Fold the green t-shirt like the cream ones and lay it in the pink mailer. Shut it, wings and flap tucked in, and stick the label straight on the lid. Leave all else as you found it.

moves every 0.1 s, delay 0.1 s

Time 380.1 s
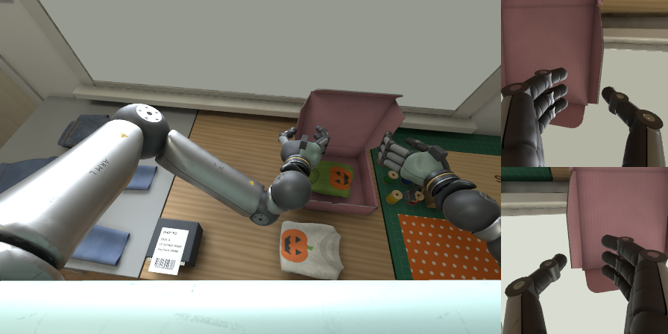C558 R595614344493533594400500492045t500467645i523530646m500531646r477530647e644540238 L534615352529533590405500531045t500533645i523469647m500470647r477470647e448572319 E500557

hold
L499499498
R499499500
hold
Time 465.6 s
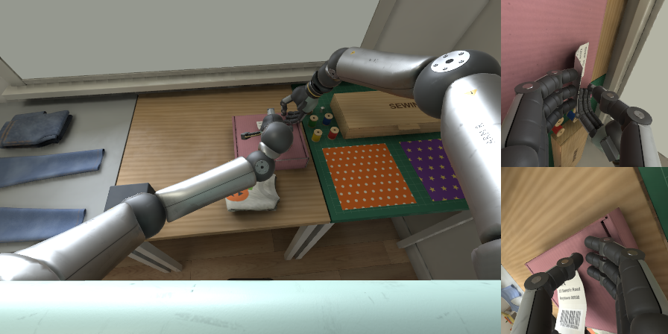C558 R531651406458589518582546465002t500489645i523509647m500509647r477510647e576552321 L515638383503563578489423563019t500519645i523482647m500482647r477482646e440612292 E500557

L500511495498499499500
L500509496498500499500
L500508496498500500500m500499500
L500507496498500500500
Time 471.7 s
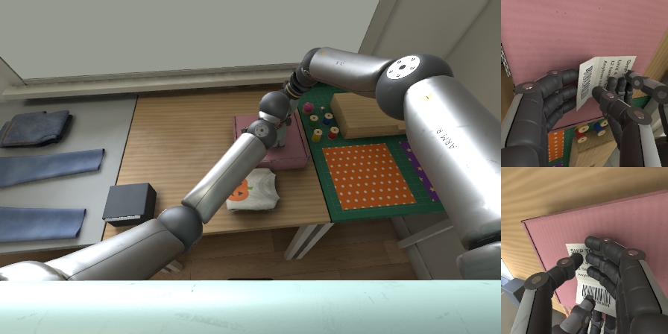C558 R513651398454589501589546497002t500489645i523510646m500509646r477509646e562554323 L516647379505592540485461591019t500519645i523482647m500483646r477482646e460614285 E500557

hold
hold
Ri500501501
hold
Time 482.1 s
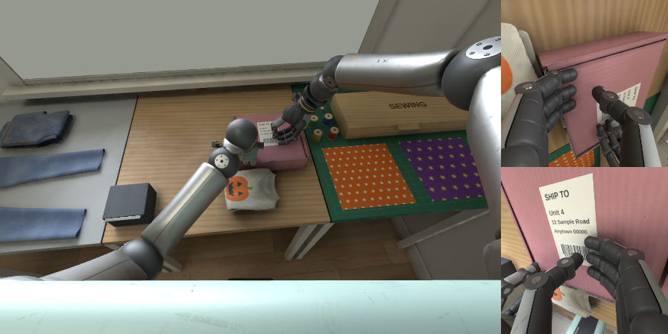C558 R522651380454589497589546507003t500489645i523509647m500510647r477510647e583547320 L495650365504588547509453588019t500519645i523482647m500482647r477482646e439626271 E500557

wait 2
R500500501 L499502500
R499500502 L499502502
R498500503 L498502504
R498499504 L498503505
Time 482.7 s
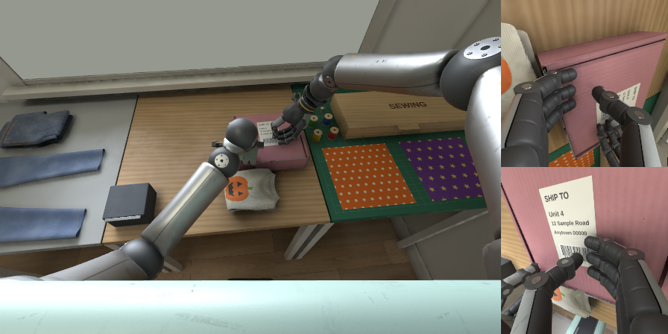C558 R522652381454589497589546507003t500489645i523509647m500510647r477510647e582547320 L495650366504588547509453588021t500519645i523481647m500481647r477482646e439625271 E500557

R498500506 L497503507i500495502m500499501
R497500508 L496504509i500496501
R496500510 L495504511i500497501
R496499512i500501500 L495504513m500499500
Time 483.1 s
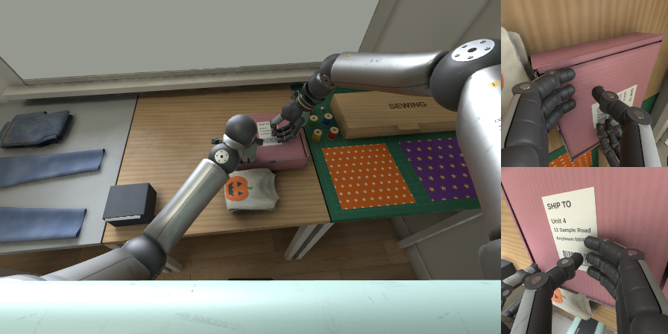C558 R521652384454589497589546507003t500489645i523509647m500510647r477510647e579548321 L495650369504588547508453588021t500519645i523479647m500480647r477482646e440625273 E500557

R495499513 L495504514i500497502m500499500
R496499513 L495503514i500497502m500499500
R496500512 L495503514i500497502
R496499511 L495503513m500499501
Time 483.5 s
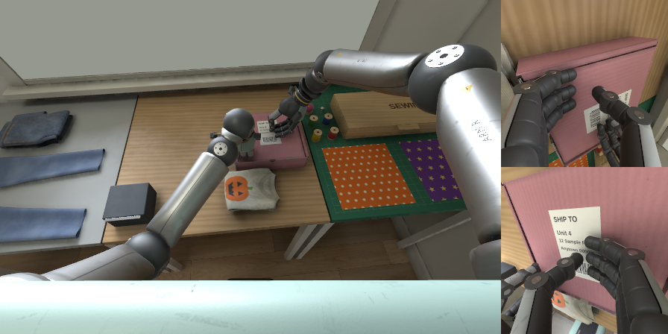C558 R519652390454589496589546507002t500489645i523509647m500509647r477510647e572551322 L493650374504588546508453588020t500519645i523481647m500481647r477482646e443624275 E500557

R496499510 L496503511
R497499509 L496503510i500496502m500499501e500497507
R497500506 L497503508e498497507
R498499505 L497503506
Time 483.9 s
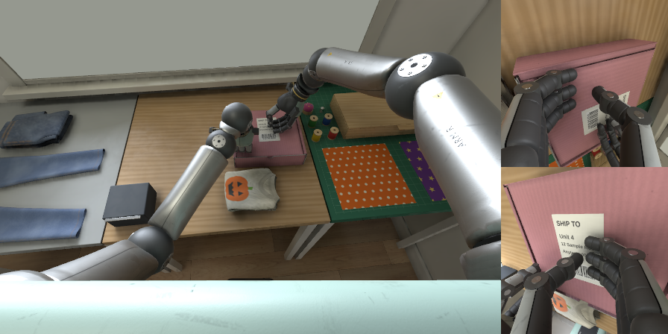C558 R518651394454589496589546507002t500489645i523509646m500509647r477510647e565554323 L492650379504588547508453588019t500519645i523482647m500482647r477482646e444622277 E500557

R499499503 L497503504
R499499502 L498503504
hold
Lm500499500
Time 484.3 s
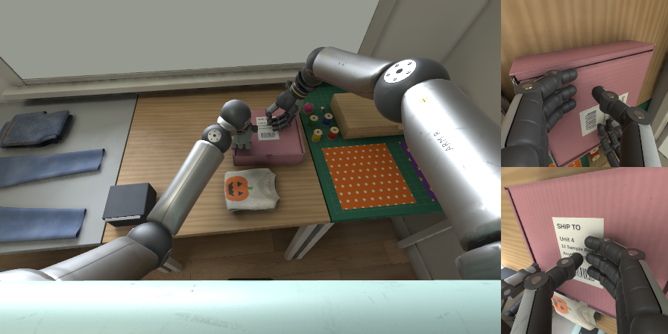C558 R517651397454589497589546507002t500489645i523509646m500509647r477510647e561556323 L491650381504588547508453588019t500519645i523482647m500482647r477482646e444621279 E500557

hold
hold
R501492498 L499497499
R501485498 L500492497
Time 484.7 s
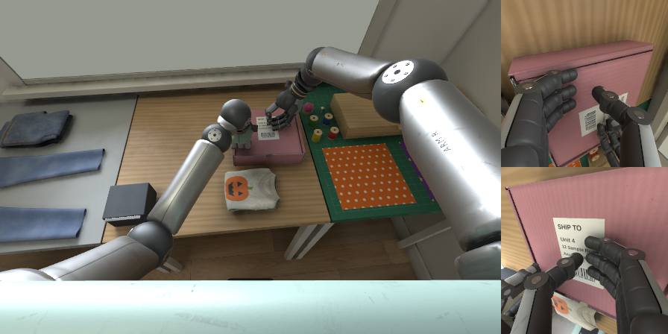C558 R517651397454589496589546507002t500489645i523509646m500509647r477510647e561556323 L491650381504588547508453588019t500519645i523482647m500482647r477482646e444621279 E500557

R502482498 L501488495i500497501
R502482496 L503487494t500502500i500500499r500499500
R503481496 L505490493500499500500t500505500i500498498m500496500r500495500
R503482496t500498500i500502500m500502500r500502500 L507493493500498500500t500509500i500495499m500492500r500492500
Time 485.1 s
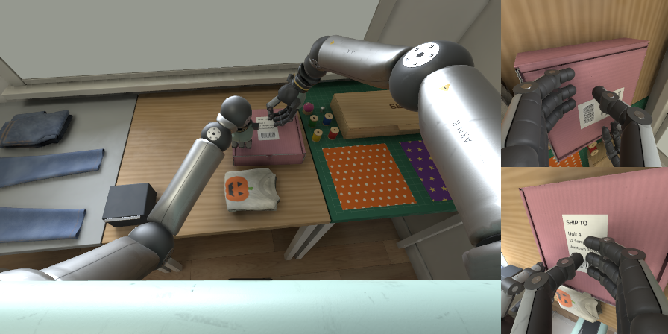C558 R518644396454589497589546507002t500489645i523509647m500509647r477510647e565550323 L492646379504588547508453588021t500520645i523479648m500481647r477482646e444621278 E500557

R505483496500501499500t500494500i500505500m500506500r500505500 L510495492500497500500t500511500i500491499m500490500r500489500
R506483495500503499500t500491500i500508500m500509500r500508500 L512496491500496500500t500509500m500492500
R507482494500504499500t500489500i500511500m500511500r500511500 L516496490500496500500m500495500
R509482493500504499500t500488500i500512500m500511500r500512500 L518496490499497500500
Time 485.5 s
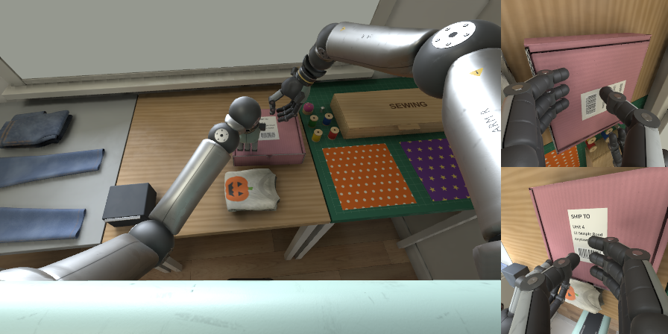C558 R521637395455589498589545505015t500483645i523515646m500516647r477515647e570543322 L497644376502588547504453588041t500530645i523471646m500471647r477471647e444621279 E500557

R511482491500504499500t500488500i500512500m500511500r500512500 L519496489499497500500
R513483489499504499500t500488500i500512500m500512500r500512500 L519497489499496500500
R514482489499505499500t500488500i500512500m500512500r500512500 L519498489499496500500
R515482488500505499500t500487500i500512500m500512500r500512500 L517499489500497500500
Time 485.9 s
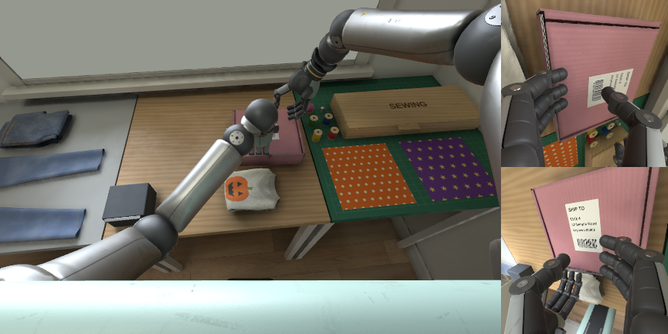C558 R526629391457590501590543499042t500470645i523530647m500529647r477530647e579535320 L505643372499589545499455589044t500532645i523470646m500470647r477470647e446619282 E500557

R517482486500505499500t500487500i500512500m500512500r500511500e522491491 L516502489500497500500
R517483486500505499500t500487500i500512500m500512500r500511500 L515506489499497500500
R517483486500505499500t500487500i500511500m500512500r500512500 L511508492499497500500
R517484486499505499500t500488500i500511500m500511500r500512500 L507509495499497500500
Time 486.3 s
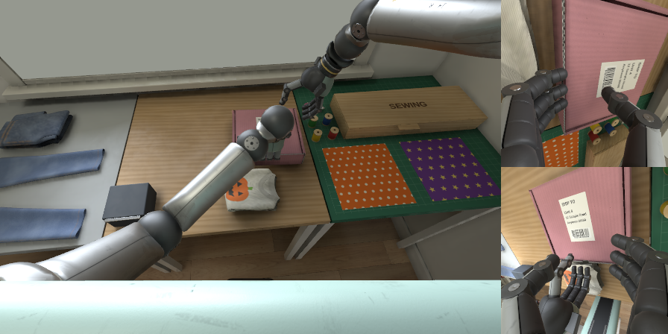C558 R533622386458591505590542492070t500456645i523544647m500544647r477543647e591530315 L512645367497589545495455589044t500532645i523470646m500470647r477470647e448618284 E500557

R516485486499505499500t500488500i500511500m500511500r500512500 L503509497
R515486486499506498500t500487500i500512500m500511500r500511500 L501510499
R516486485499506498500t500487500i500512500m500512500r500511500 L500512499
R515487485500506499500t500489500i500512500m500512500r500511500 L500512499
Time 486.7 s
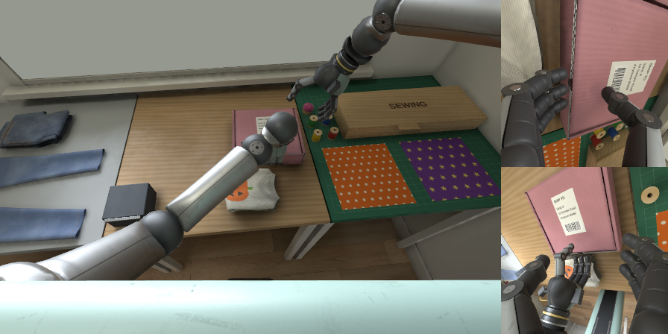C558 R541616381461592507590540484098t500442645i523558647m500557647r477558647e600525309 L514650367496590544493456589044t500532645i523470646m500470647r477470647e449618284 E500557

R515487486500506499500t500488500i500510500m500511500r500511500 L498508502
R514488486499506499500t500490500i500510499m500511499r500511499 L498502506
R514489486499506498500 L497499508
R513490486499505498500t500495500i500504500m500503500 L497499508
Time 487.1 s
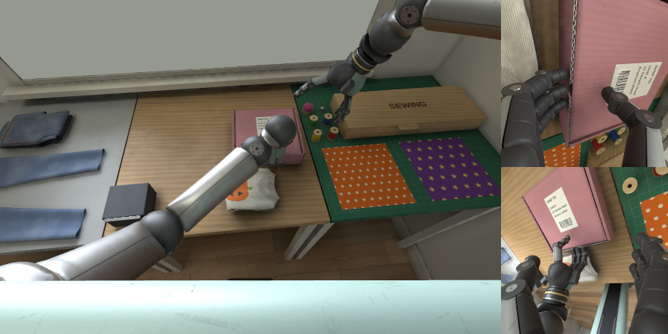C558 R548611375463592510589538475126t500428646i523572646m500573647r477572647e608522303 L514653369496590544493456589044t500532645i523470646m500470647r477469647e449618284 E500557

R512490486499505499500t500497499r500501500 L497499510
R512491486500505499500 L497499511
R513492487500505499500 L497499510
R512492487499504499500t500499500 L497499511
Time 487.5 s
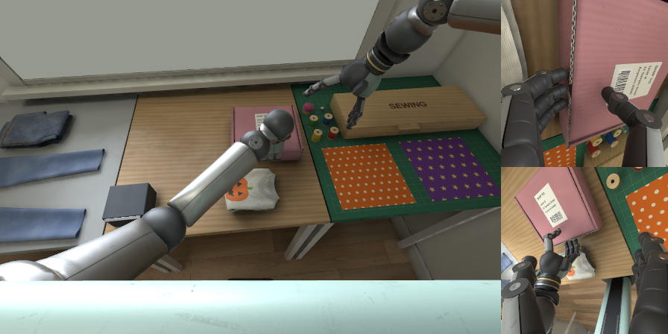C558 R554607370466593513587536468126t500425645i523575647m500574647r477574646e615521297 L513653373496590544493456590044t500532645i523470646m500470647r477469647e451616286 E500557

R510493488499504499500 L496499510
R510494488500504499500 L496499509
R510494488500504499500 L497500508
R510495488499504499500 L498499507
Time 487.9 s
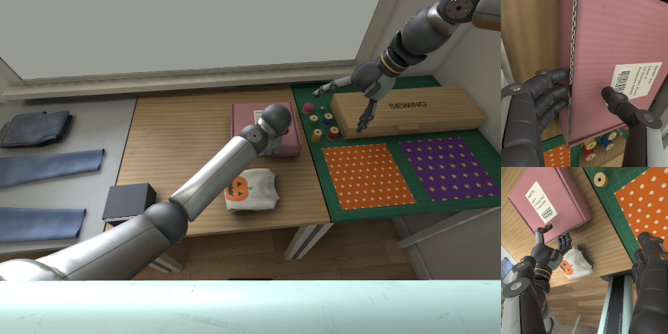C558 R559604365468594515586535462126t500424645i523574647m500574647r477574646e620520291 L511653378496590544493456590044t500532645i523470646m500470647r477469647e452615287 E500557

R505497492
R501498497 L499499501
hold
hold
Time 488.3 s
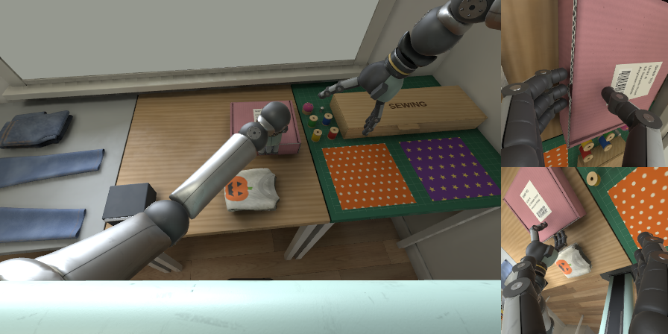C558 R562604363469594515585535460126t500424645i523574647m500574647r477574646e622520288 L511653380496590544493456590045t500532645i523470646m500470647r477469647e452614288 E500557

hold
L500493492
L500487487
L498482488501500500500
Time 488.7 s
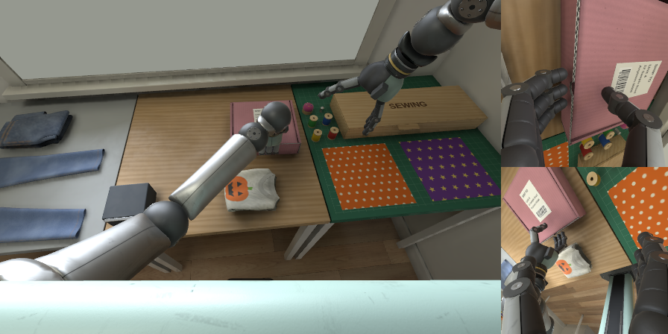C558 R562604363469594514585534460126t500424645i523574647m500574647r477574646e622520288 L511651378496590544493456589045t500532645i523470646m500470647r477469647e452614288 E500557

L496480492502500500500
L494478495503500500500
L492476496503500500500t500502500i500498500m500498500r500499500
L491476497504500500500t500505500i500495500m500495500r500495500
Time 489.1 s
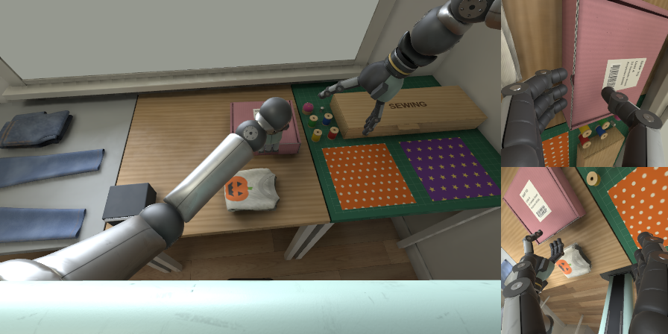C558 R562604363469594514585534460126t500424645i523574647m500574647r477574646e622520288 L510642375496588547493453588045t500532645i523470646m500470647r477469647e449615287 E500557

L489479497504500500500t500508500i500492500m500492500r500492500
L485481497503500501500t500511500i500489500m500490500r500489500
L481483498503500501500t500512500i500488500m500489500r500489500
L477484499504500500500t500512500i500488500m500488500r500488500
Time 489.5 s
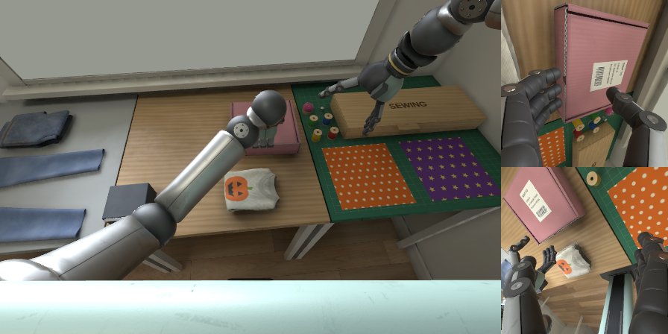C558 R562604363469594514585534460126t500424645i523574647m500574647r477574646e622520288 L505633374496586552494448585062t500540645i523460646m500461647r477460647e445616287 E500557

L473484498504500500500t500512500i500489500m500488500r500488500e480503497
L469485498504500500500t500513500i500489500m500488500r500488500
L466486498504500500500t500513500i500489500m500488500r500489500
L464487498504499501500t500513500i500488500m500489500r500489500
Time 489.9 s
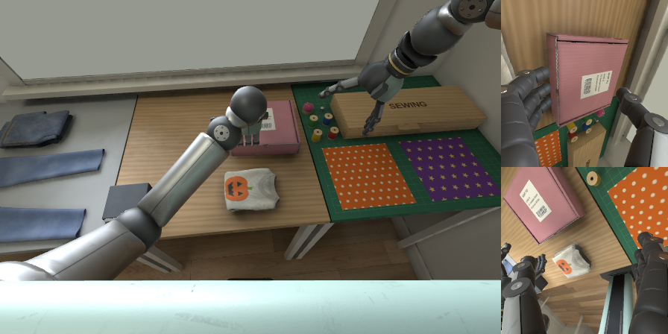C558 R562604363469594514585534460126t500424645i523574647m500574647r477574646e622520288 L493627374496582557494443582090t500554646i523447647m500446647r477446647e437617285 E500557

L464487498504499501500t500512500i500488500m500489500r500489500
R499499499 L465488498504500500500t500510500i500490500m500489499r500489500
L467489499503500500500t500512500i500489500m500492500r500490500
L467490499503500501500t500507500i500493500m500492500r500493500
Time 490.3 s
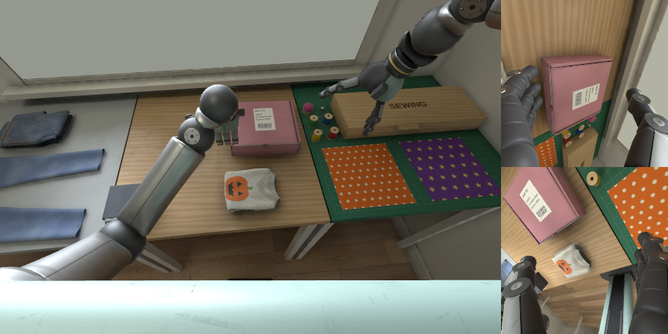C558 R562604363469594514585534460126t500424645i523574647m500574647r477574646e622520288 L478621373496579561494439579118t500568646i523432647m500432647r477432647e429620280 E500557

L468491498503500501500t500505499i500496500m500495500r500496500
L468491498503500500500t500503499
L469491498503499500500
L470492498
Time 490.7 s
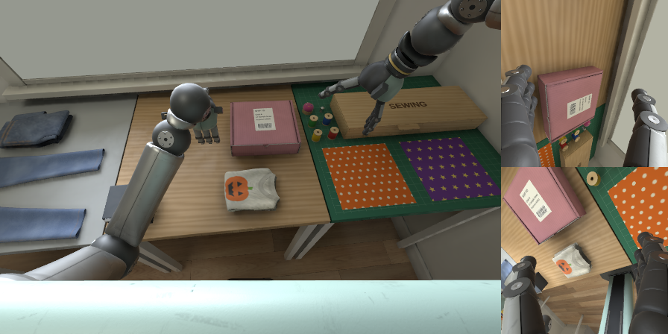C558 R562604363469594514585534460126t500424645i523574647m500574647r477574646e622520288 L464617373495576565494435576126t500575645i523426647m500426647r477426647e425623274 E500557

L472492499502500500500
L473493499503500500500
L474494498
L474495498502500501500
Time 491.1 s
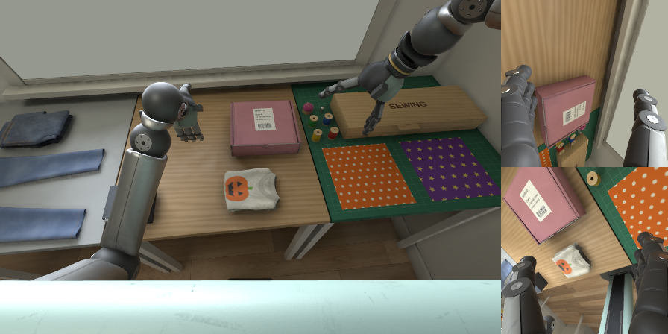C558 R562604363469594514585534460126t500424645i523574647m500574647r477574646e622520288 L452614373495574567494433574126t500576645i523426647m500426647r477426647e426626268 E500557

L476496498502500500500
L476495499502499500500e512504493
L477496499502499500500e515503495
L478497499502500501500e516502496
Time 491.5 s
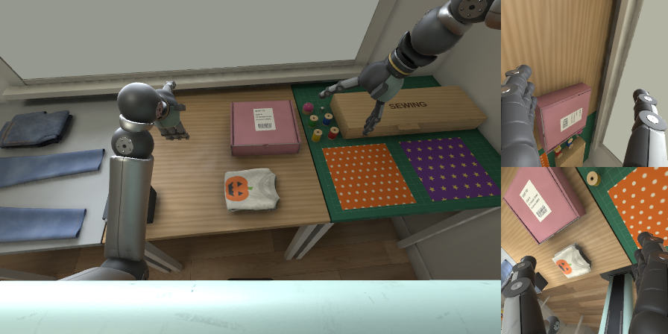C558 R562604363469594514585534460126t500424645i523574647m500574647r477574646e622520288 L442612373495572569494431572126t500576645i523426647m500426647r477426647e431628264 E500557

L480498498502500501500e515502498
L487498498e509501500
Le502500501
hold
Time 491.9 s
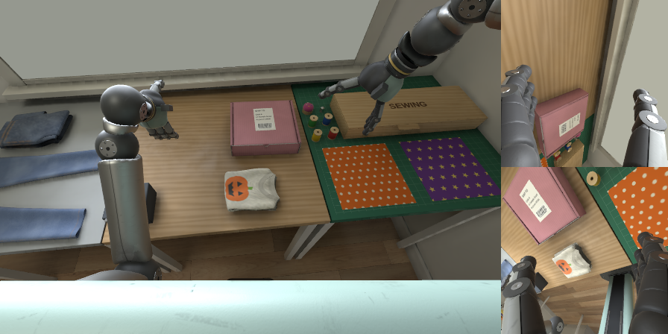C558 R562604363469594514585534460126t500424645i523574647m500574647r477574646e622520288 L435611373494571571495429570126t500576645i523426647m500426647r477426647e438629263 E500557

hold
hold
hold
hold
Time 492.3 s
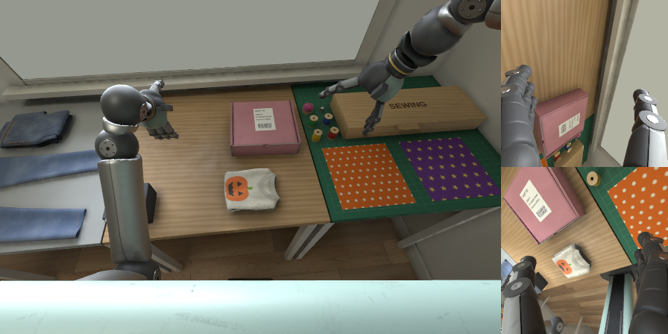C558 R562604363469594514585534460126t500424645i523574647m500574647r477574646e622520288 L435612373494571571495429570126t500576645i523426647m500426647r477426647e438629263 E500557

hold
hold
hold
hold
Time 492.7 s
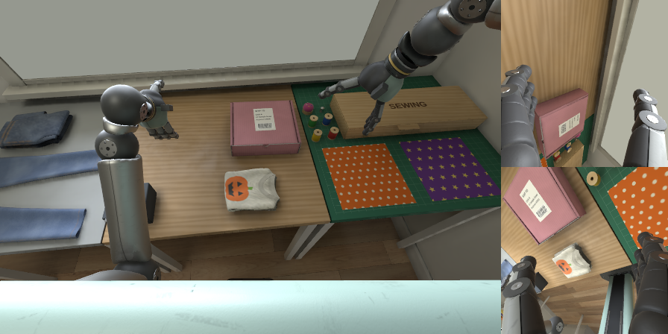C558 R562604363469594514585534460126t500424645i523574647m500574647r477574646e622520288 L435612373494571571495429570126t500576645i523426647m500426647r477426647e438629263 E500557

hold
hold
hold
hold
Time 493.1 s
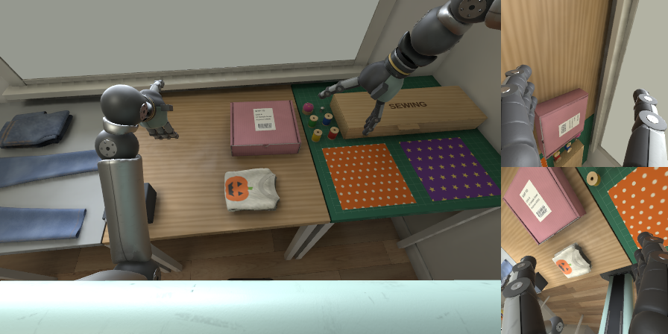C558 R562604363469594514585534460126t500424645i523574647m500574647r477574646e622520288 L435612373494571571495429570126t500576645i523426647m500426647r477426647e438629263 E500557

done
